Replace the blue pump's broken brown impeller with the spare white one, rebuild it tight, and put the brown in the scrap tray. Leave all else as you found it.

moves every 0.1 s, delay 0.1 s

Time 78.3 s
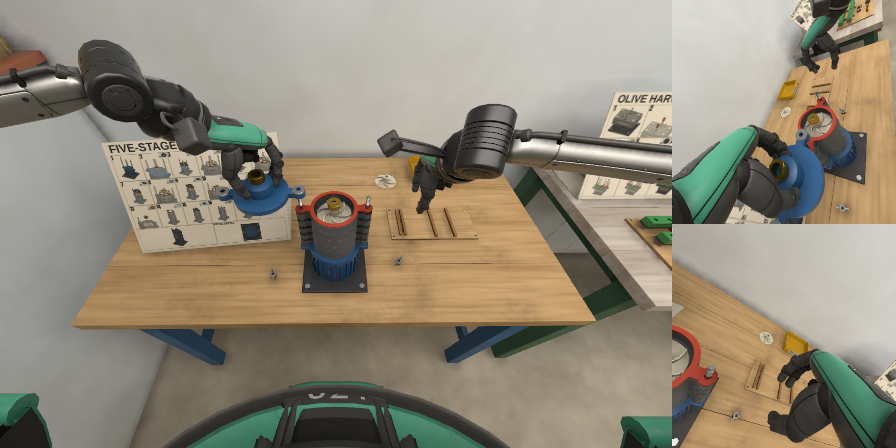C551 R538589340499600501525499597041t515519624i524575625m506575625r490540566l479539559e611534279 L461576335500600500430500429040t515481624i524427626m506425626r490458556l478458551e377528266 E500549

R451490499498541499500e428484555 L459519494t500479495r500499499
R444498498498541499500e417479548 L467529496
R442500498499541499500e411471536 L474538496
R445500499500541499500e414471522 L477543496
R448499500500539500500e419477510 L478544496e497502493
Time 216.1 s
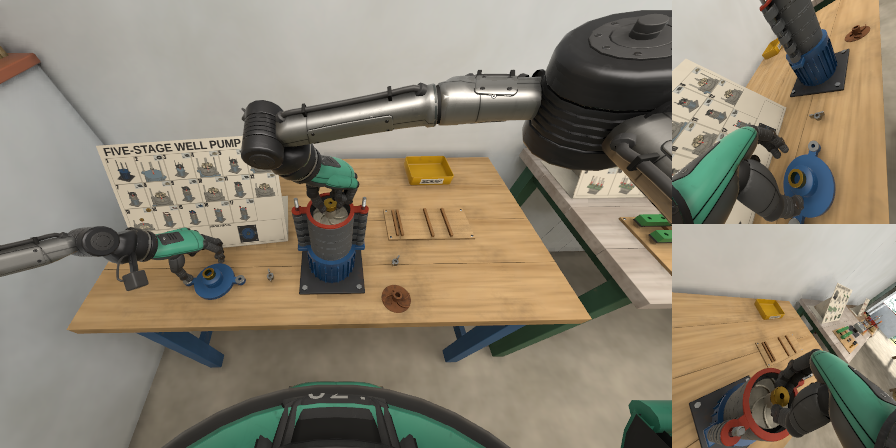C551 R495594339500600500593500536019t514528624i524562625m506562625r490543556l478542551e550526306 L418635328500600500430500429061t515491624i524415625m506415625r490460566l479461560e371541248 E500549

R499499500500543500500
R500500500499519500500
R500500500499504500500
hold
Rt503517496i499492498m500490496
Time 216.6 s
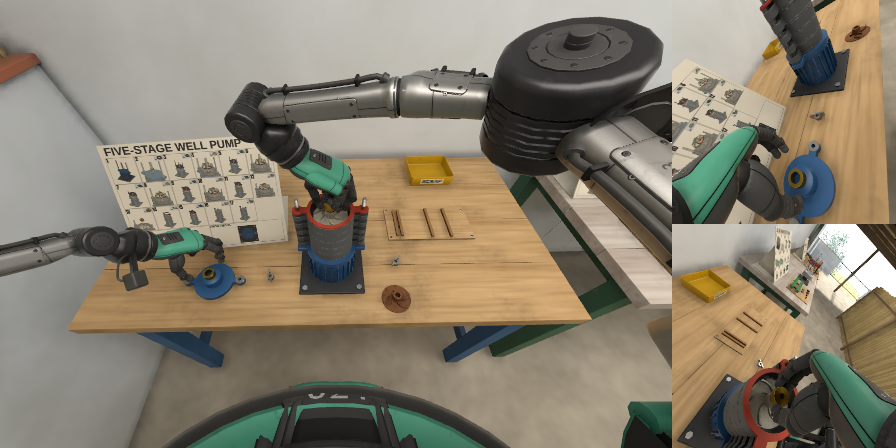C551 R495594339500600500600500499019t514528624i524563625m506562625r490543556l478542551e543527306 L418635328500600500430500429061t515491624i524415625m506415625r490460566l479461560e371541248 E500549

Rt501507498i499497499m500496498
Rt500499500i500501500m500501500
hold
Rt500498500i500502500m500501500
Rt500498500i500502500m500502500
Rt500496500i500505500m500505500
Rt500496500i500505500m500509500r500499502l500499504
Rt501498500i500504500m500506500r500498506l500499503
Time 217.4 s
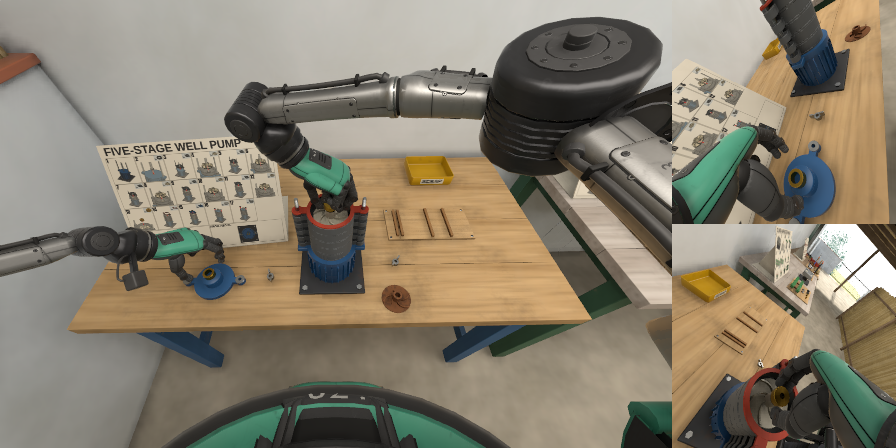C551 R494594339500600500600500499029t514524624i524568625m506567625r490543556l478541551e543527306 L418635328500600500430500429061t515491624i524415625m506415625r490460566l479461560e371541248 E500549

Ri500502500r500498504l501498506
R500499499500498500500i500501500r500498506
R500499500500480500500r500499505l500500503e507485499
R500499500500458500500l500500502e518473498
R501499499500443500500
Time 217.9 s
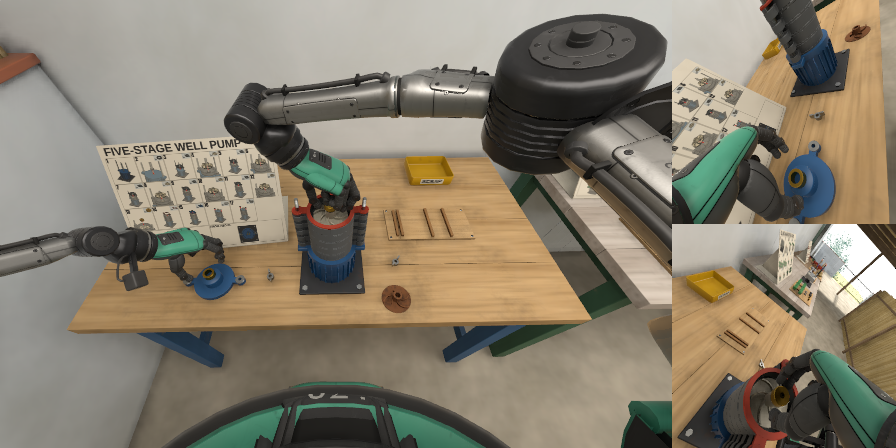C551 R494594339500600500599500517034t515523624i524571625m506572625r490540564l478540558e546522305 L418635328500600500430500429061t515491624i524415625m506415625r490460566l479461560e371541248 E500549

R501499499500439500500r500500501
R501500499500438500500
R501500500501439500500
R501499500501439500500e551490489
R500499500500439500500
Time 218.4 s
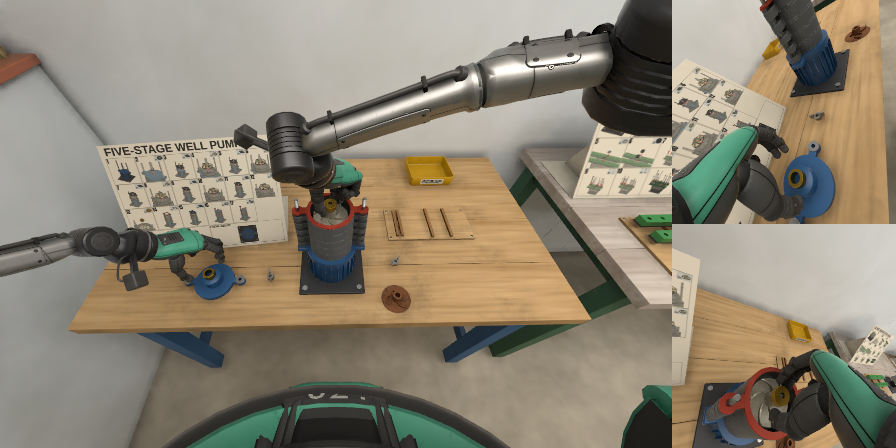C551 R495594339500600500543500590034t515523624i524571625m506572625r490540566l478539559e563515304 L418635328500600500430500429061t515491624i524415625m506415625r490460566l479461560e371541248 E500549

R500499499500438500500e550496483
R501499500500439501500
R502499501500447501500
R502499502500458501500e519498490
R500499502500464501500
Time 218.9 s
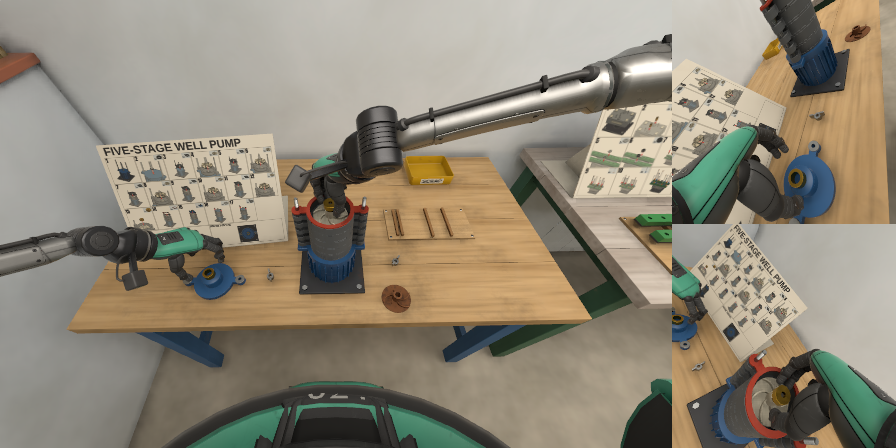C551 R495594338501600500443501582034t515523624i524571625m506572625r490540566l478539559e585513296 L418635328500600500430500429061t515491624i524415625m506415625r490460566l479461560e371541248 E500549

R500499502500467501500
R500500502500467501500e510525501
R500500502500467501500e511542503
R502501501499466500500e508553504
R502500501500460500500e497556506
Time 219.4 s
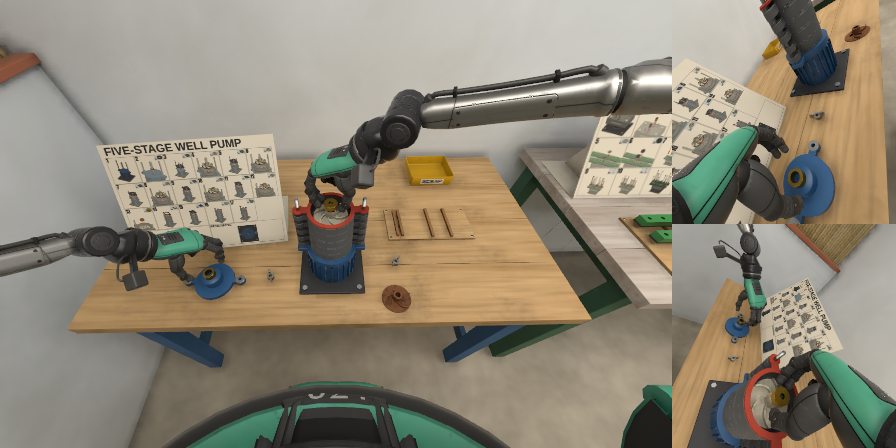C551 R494594338500600501406500535034t515523624i524571625m506572625r490540566l478539559e590521296 L418635328500600500430500429061t515491624i524415625m506415625r490460566l479461560e371541248 E500549

R501501501500452500500e481549511
R500500501500445500500
R499501500500440499500
R499500500500438499500
R498500500500438499500e437495517
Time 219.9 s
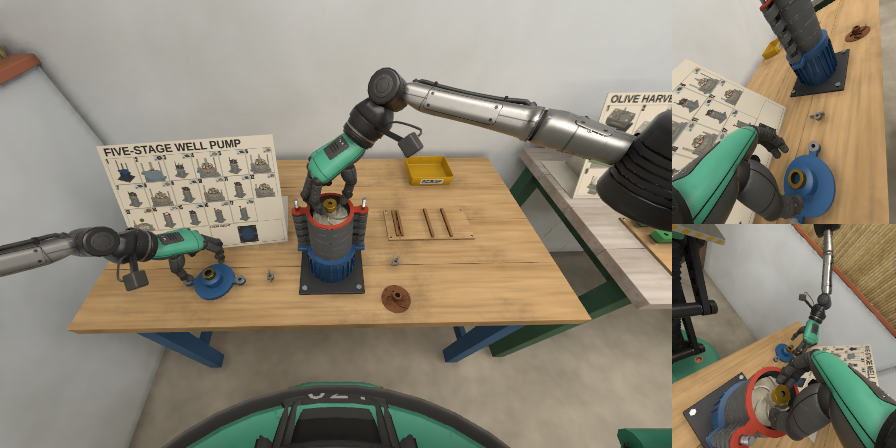C551 R495594339500600500418500443034t515523624i524571625m506572625r490540566l478539559e574542303 L418635328500600500430500429061t515491624i524415625m506415625r490460566l479461560e371541248 E500549

R499500500500438499500
R499499500501438499500e436488507
R499499500501438498500
R499499501501438498500e447486497
R500499500501449498500t500504501i500495500m500495500e464484497
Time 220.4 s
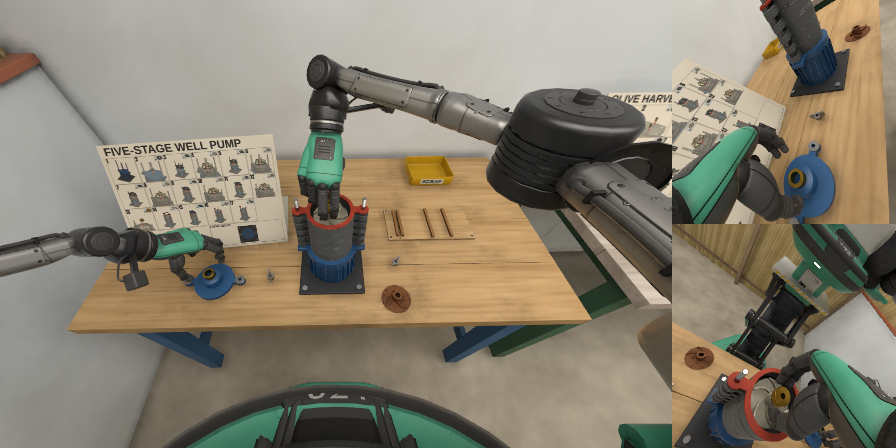C551 R495594339498600500500500400034t515523624i524571625m506572625r490540566l478539559e550539306 L418635328500600500430500429061t515491624i524415625m506415625r490460566l479461560e371541248 E500549

R501498501501471498500
Rt500504500i500495500m500495500
Rt500505500i500495500m500495500
Rt500505500i500495500m500495500
Rt501500500i500495500m500495500
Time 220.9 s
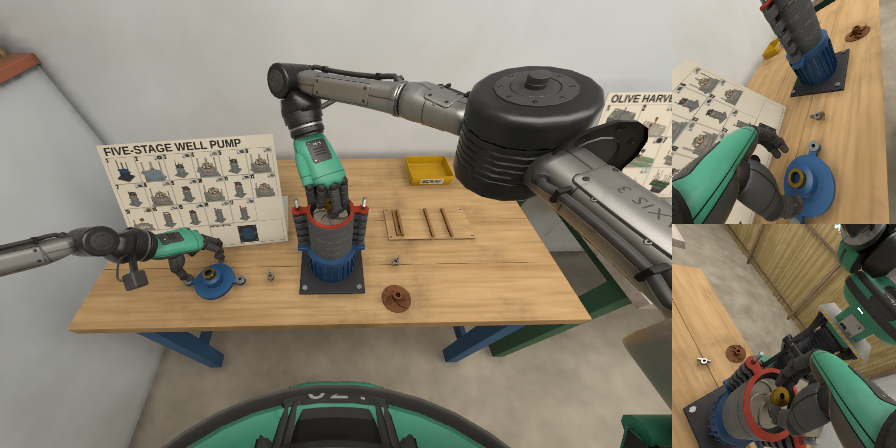C551 R494594339499600499546499411024t515527625i524565625m506566626r490540566l478539559e540534305 L418635328500600500430500429061t515491624i524415625m506415625r490460566l479461560e371541248 E500549

Rt501504499i499498500m500498499
Rt501512496i499495498m500494497r500500498l501500499
Rt502521494i498492497m500491496r500500497l501500497
Rt502522492i498490496m499489495
Rt502522493r500500497
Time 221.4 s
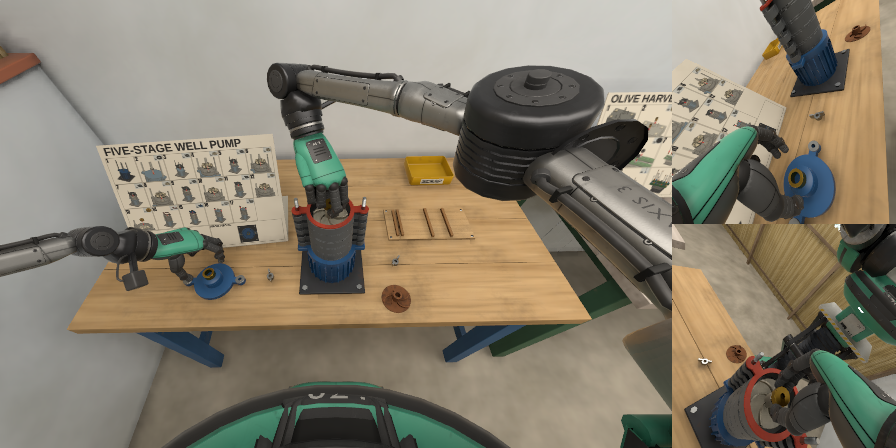C551 R495594339500600499546499411019t515529624i524562625m506564626r491540563l479539557e540534305 L418635328500600500430500429061t515491624i524415625m506415625r490460566l479461560e371541248 E500549

Rt502521493m499488495r500500497l500500498
Ri499490497l500500498
Rr500500497l500501498
hold
R500500500501511500500r499501497l500501498
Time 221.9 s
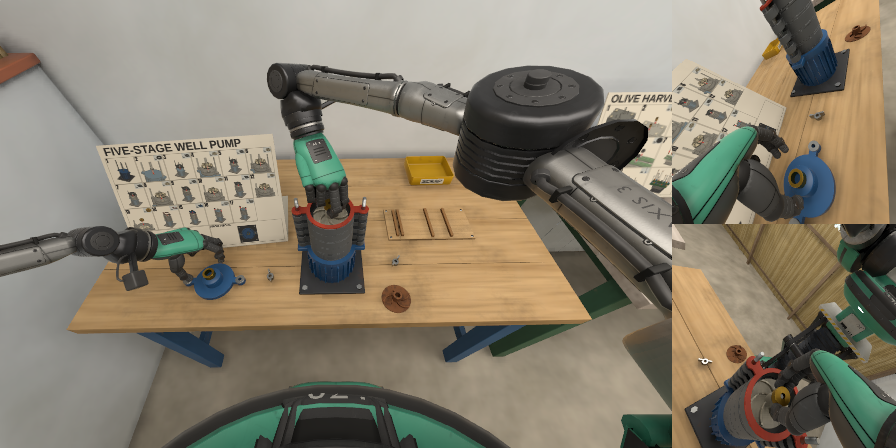C551 R495594339500600499546499411019t515529624i524562625m505564625r491540559l479540554e540534305 L418635328500600500430500429061t515491624i524415625m506415625r490460566l479461560e371541248 E500549

R500500500501533500500
R500500500500552500500e534505503
R501500501500561501500r500501499l500501498
R501500501500562501500e560502499
R501500501500562501500
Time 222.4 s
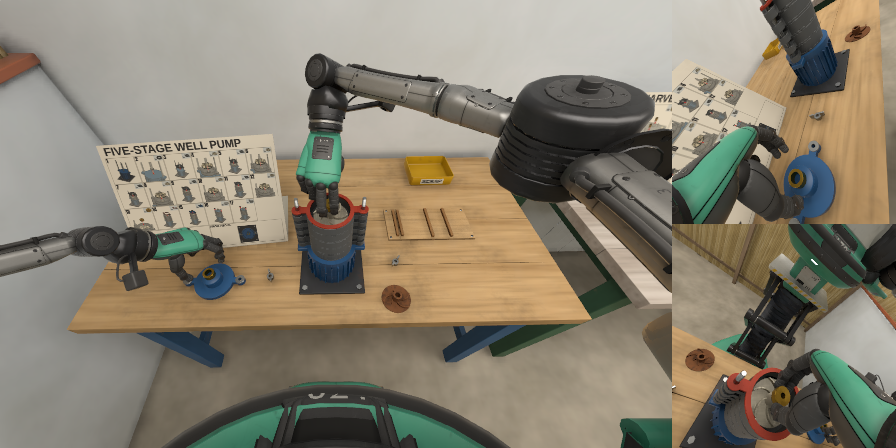C551 R495594339500600501476501403018t515530624i524562625m505564625r490541557l478541552e552536307 L418635328500600500430500429061t515491624i524415625m506415625r490460566l479461560e371541248 E500549

R501500501500562501500t501520494r500502499e565498488
R501500501500563501500
R501499501500561501500e556488480
R501499501501557501500
R501499501501552502500e532470483
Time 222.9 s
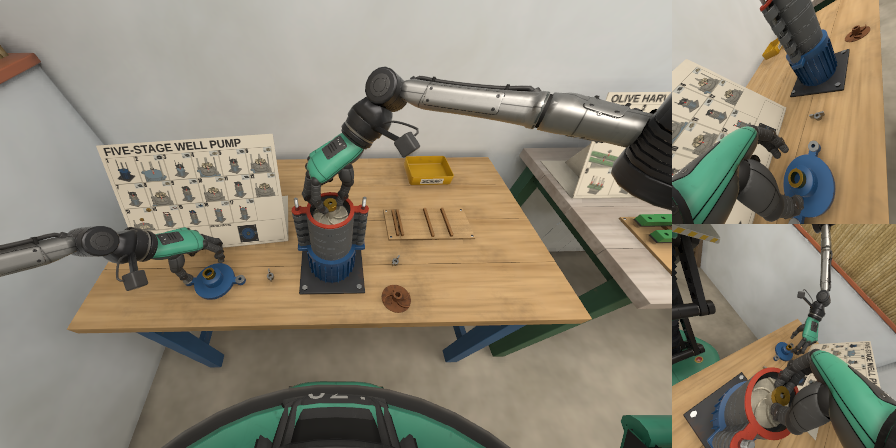C551 R495594339501600500403501474019t515530624i525562625m505564625r490543556l478542551e582534301 L418635328500600500430500429061t515491624i524415625m506415625r490460566l479461560e371541248 E500549

R501499501501545502500
R500499501500539501500
R500499500500535500500
R501500500500534500500e497477497
R501500500500536500500e500499500
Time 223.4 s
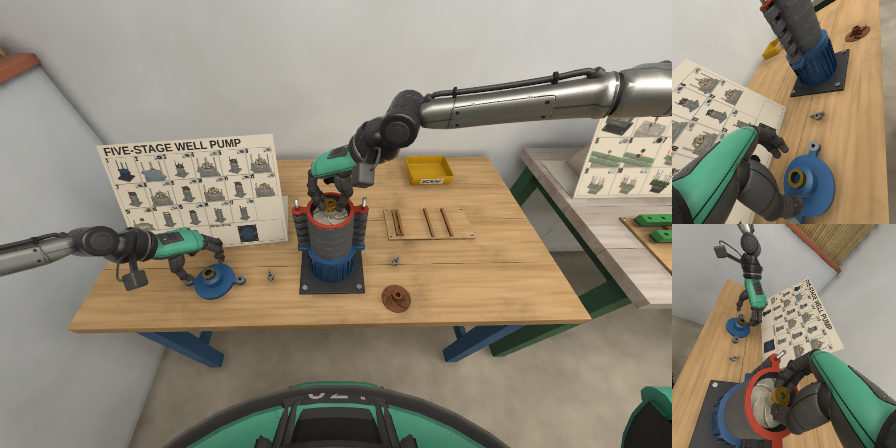C551 R495594338500600500414500550019t515530624i525562625m505564625r490543556l478542551e590517295 L418635328500600500430500429061t515491624i524415625m506415625r490460566l479461560e371541248 E500549

R501500500500538500500
R501500500501541500500
R501500500500548500500
R500500500500557500500e466503517
R500500500500561500500
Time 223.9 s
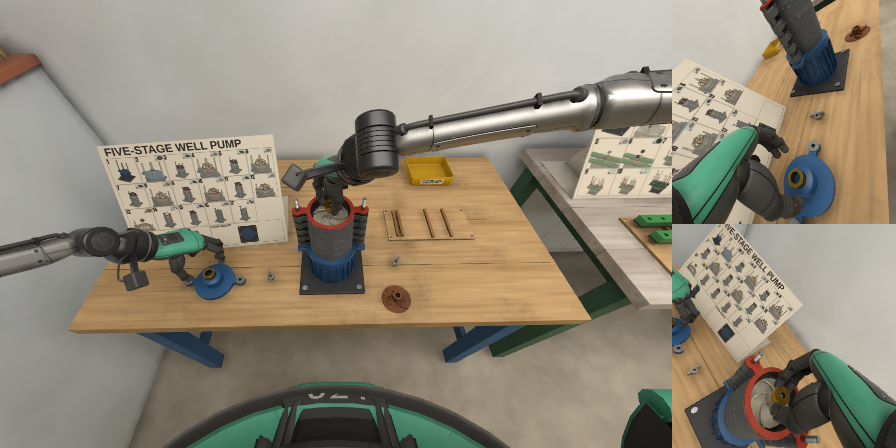C551 R495594339500600499465500594019t515530624i525562625m505564625r490543556l478542551e586520298 L418635328500600500430500429061t515491624i524415625m506415625r490460566l479461560e371541248 E500549

R500500500500562500500e447504518
R501500500500562500500
R501500500500562499500e448511511
R501500500499562499500
R501500500499562499500e453510503
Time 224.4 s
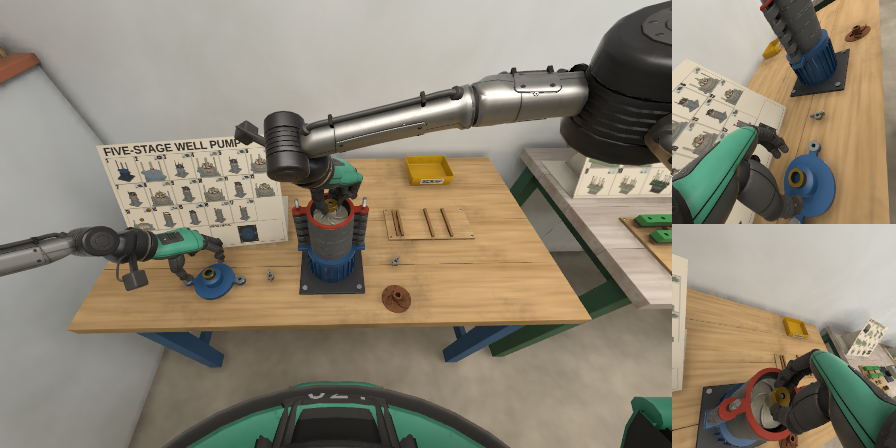C551 R494594339499600500566500575019t515529624i524562625m505564625r490543556l478542551e562524305 L418635328500600500430500429061t515491624i524415625m506415625r490460566l479461560e371541248 E500549

R501500499499562500500e456498499
R500500499500556500500
R500500499500535500500
hold
R500500499500501500500
